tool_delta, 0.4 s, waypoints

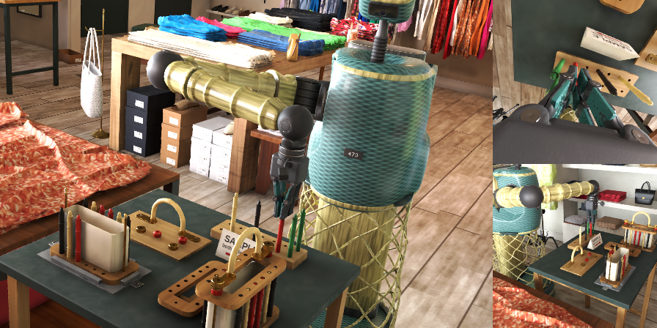R 164 657 1411, 0 100 0, -84 0 54, 5. Base. Camera 801, 4 36 93, 99 -10 0

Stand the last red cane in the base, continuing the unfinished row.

R514511435500500500495
